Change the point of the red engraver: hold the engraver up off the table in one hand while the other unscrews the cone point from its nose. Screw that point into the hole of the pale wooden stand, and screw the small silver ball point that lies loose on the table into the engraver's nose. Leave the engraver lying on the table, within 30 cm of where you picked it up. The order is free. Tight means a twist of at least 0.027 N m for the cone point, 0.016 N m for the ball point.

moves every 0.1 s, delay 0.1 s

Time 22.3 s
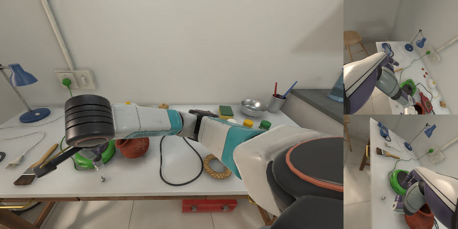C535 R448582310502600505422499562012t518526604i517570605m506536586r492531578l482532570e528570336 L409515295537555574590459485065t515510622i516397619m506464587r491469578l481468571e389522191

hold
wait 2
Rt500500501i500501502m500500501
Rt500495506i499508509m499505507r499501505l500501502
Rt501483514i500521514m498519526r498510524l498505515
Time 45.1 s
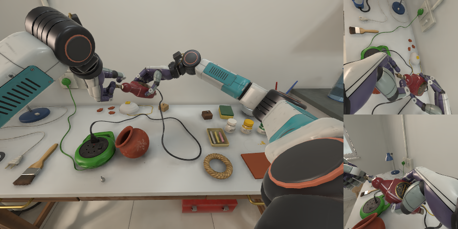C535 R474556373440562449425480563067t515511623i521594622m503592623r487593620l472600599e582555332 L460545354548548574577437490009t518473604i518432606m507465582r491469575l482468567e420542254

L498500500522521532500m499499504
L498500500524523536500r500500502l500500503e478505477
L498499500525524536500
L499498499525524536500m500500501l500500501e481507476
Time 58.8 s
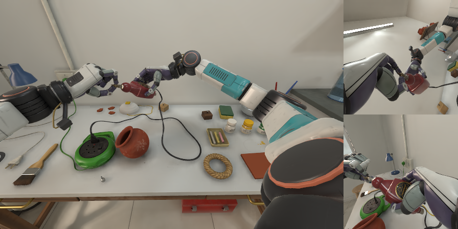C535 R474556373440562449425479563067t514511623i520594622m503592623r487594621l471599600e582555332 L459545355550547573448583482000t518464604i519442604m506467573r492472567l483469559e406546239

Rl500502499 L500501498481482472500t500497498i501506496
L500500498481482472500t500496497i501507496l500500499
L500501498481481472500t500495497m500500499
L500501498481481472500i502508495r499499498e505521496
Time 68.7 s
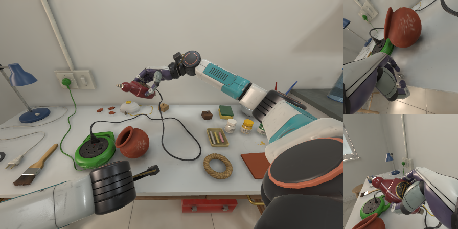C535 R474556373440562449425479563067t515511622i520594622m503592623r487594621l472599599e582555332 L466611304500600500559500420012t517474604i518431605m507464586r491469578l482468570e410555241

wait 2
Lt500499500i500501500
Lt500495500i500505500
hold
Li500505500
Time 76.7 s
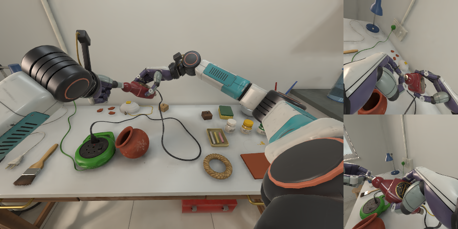C535 R474557373440561449425479563067t515511622i520595622m503592623r487594621l472599599e582555332 L460547354554545572584472454000t518464604i519443603m507467571r492471565l483469557e415553247

L499500501522518529500
L499500500523518529500e485506480
L500500500523519529500
L500499501523519529500
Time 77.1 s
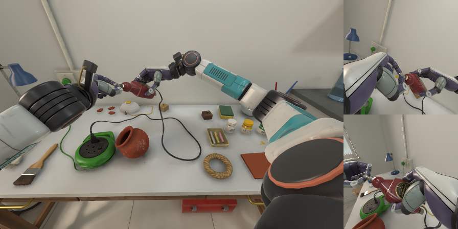C535 R474556373440561449425479563067t515511622i520594622m503592623r487594621l472599599e582555332 L459546354554545572569526432000t518463604i520443604m507467570r492471564l483469556e408555238

L500499501523519529500
L500499501523518529500
L500498501523518529500
L500499501523519529500
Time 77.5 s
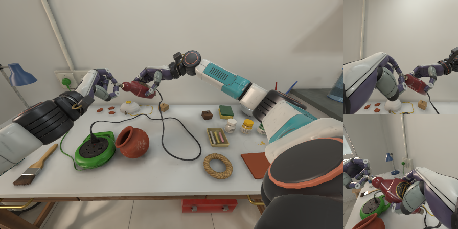C535 R474556373440562449425479563067t515511622i520594622m503592623r487594621l472599599e582555332 L459546355554545572527571435000t518463604i520443604m507467570r492471564l483469556e405557233

L501498501523519529500
L501498501523518529500
L501498500522518529500e511498515
L502498500522519529500
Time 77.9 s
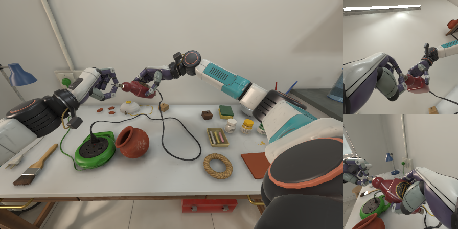C535 R474556373440562449425479563067t514511622i520594622m503592623r487594621l472599599e582555332 L459545355554545572475589463000t518463604i520442604m507467570r492471564l483469556e406556235

L502498500522519529500
L502498501523519528500
L503497500523519528500
L503497500522518529500
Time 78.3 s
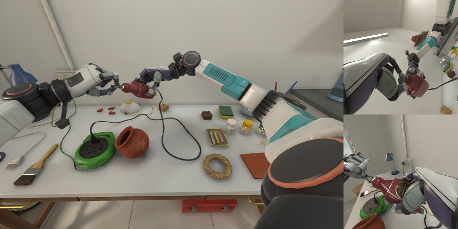C535 R474557373440562449425479563067t514511622i520594622m503592623r487594621l472599599e582555332 L459545355554544571433574505000t518463604i520442604m507467570r492471564l483469556e412552244

L503498500522518530500
L503499499522519530500e520462523
L504498499522519529500t501494497m500500499e520455520
L503497499522518528500e520459517
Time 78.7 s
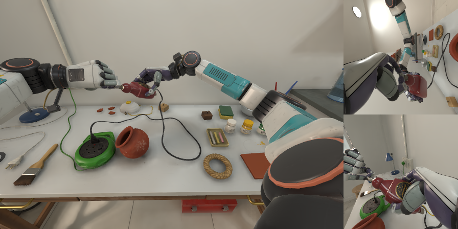C535 R474557373440562449425479563067t514511622i520594622m503592623r487594621l472599599e582555332 L460545355554545571416531544000t518463604i520442604m507467570r492471564l483469556e419539254

L502497499518515523500
L502499499513511517500
L501499499507506509500
L500498498
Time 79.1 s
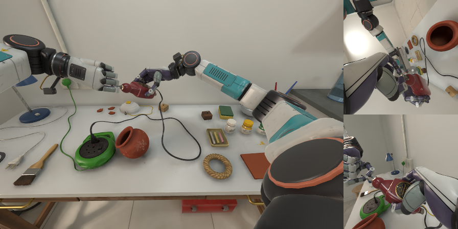C535 R474557373440562449425479563067t515511622i520594622m503592623r487594621l472599599e582555332 L460545354554545571423492563000t519463604i520442604m507467570r492471564l483469556e425526259

L500497498
L499497498
hold
L500498498
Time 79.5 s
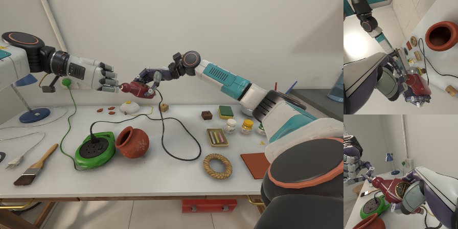C535 R474557373440562449425479563067t516511622i521594622m503592623r488594621l472599599e582555332 L460544354554545571423491564000t519464604i520442604m507467570r492471564l483469556e425526259

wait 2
Lt501495497i501508495
Lt500498499i500503499
Lt500501500i500499500r500500499l500500499
Lr500499500l499500500
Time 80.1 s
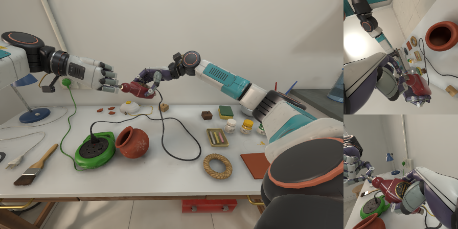C535 R474557373440562449425479563067t515511622i521594622m503592623r488594621l472599599e582555332 L460544354554545571423491564000t519464605i521442605m507467570r492471564l483469556e425525259

Lt500501500i500499500r500500501l500500501
Lt500501500i500499500r500500501l501500501
Lt500504501i499497500l501500500
Lt500507500i499493501m500500505r500500503l500500502
Lt499508500i498492501m499499510r499499507l500500508
Lt499504499m499499511l500501508
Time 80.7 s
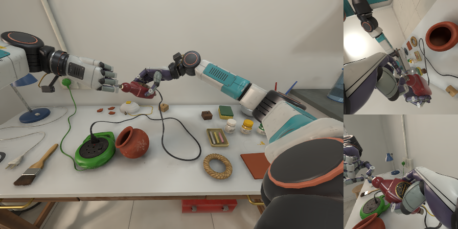C535 R474557373440562449425479563067t515511622i521594622m503592623r487594621l472599599e582555332 L460544354554545571423492564001t519469605i520438605m507467570r492471565l482469557e425525259

Li498497500m499498510l500500506
Lm500497508r500499503
Lr500499503l500499502
L501500501r500499503l500499502
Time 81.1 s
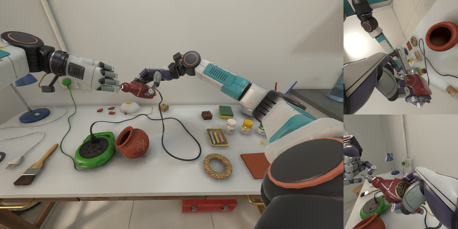C535 R474557373440562449425479563067t515511622i521594622m503592623r487594621l472599599e582555332 L460544354554545571423492564009t518473604i518432606m506466583r491470573l482469564e425525259

L502501502499499499500r500499503l500499502
L502501501494495493500r500500503l500499505
L501500500489490485500
L499499500482485476500m500500501
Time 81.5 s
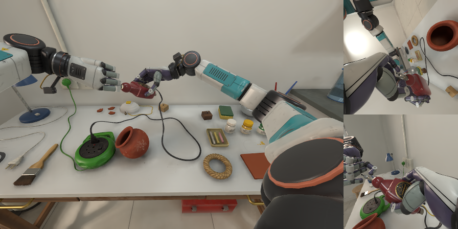C535 R474557373440561449425479563067t515511622i521594622m503592623r487594621l472599599e581555332 L461545355554545571421497561010t518473604i517432606m506464586r491468576l482468567e425527259

L498499500476481469500
L499500500474478466500e471528475
L499500499474478465500
L499500498474478465500
